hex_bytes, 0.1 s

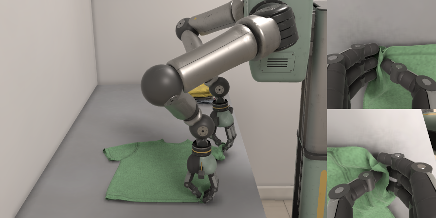R 207 726 1610, 7 100 -3, 88 -8 -46, 2, tips 0 -7 142, 23 4 145, 0 13 147, -23 7 145. L 99 746 1283, 0 100 1, -99 0 16, 5, tips 0 9 141, 23 -13 144, 0 -14 145, -23 -13 145. Base. Camera 763, -1 33 94, 100 3 0

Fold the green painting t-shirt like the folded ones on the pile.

800800800800800800FFF8008008008008008008008008008008008007FE807802800800800FFF8008008008008147FF8008147FF80080C801800800800
